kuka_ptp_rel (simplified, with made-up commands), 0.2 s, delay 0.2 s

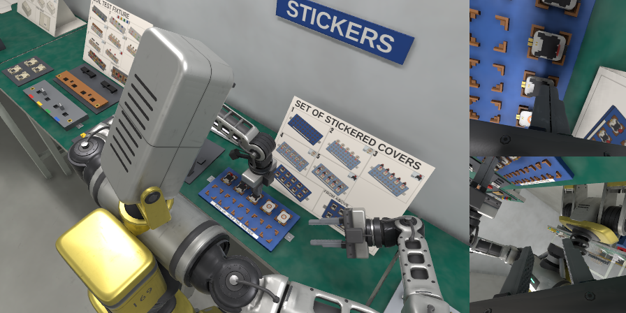R joints 102 74 -120 97 -21 90 -151, 316 -247 155, -46 82 -35, -55 -57 -61, 39. L joints 92 11 -104 96 -90 76 -6, 390 -16 36, 0 0 -100, 100 -2 0, 0. Torso joints 377. Base. Camera -105 -349 899, 49 42 -76, 65 -76 0

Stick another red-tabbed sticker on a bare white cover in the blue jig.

R: PTP_REL {A1 -0.02, A2 -0.04, A3 0.00, A4 -0.06, A5 0.02, A6 0.02, A7 -0.02}
L: PTP_REL {A1 -0.15, A2 -0.02, A3 -0.11, A4 -0.11, A5 -0.12, A6 -0.11, A7 -0.06}
